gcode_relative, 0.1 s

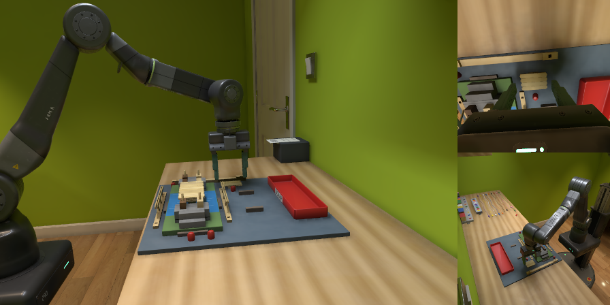R 621 128 897, 1 0 -100, 100 0 1, 69. Base. Camera 529 -765 1148, 10 97 -21, 99 -11 -4

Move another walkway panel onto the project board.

G91 G1 X-8.1 Y-8.2 Z14.1
